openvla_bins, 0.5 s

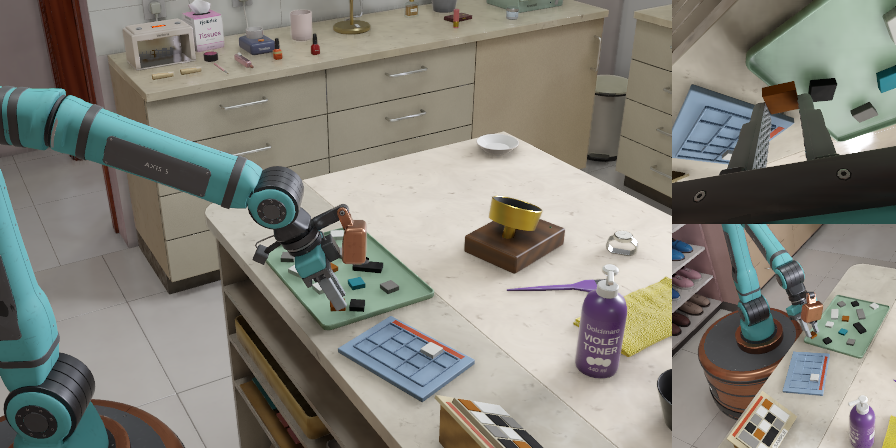R 4 129 1449, 46 77 44, -5 -47 88, 26. Camera 849, -3 -88 -47

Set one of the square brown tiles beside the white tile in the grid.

187 141 85 129 190 160 42
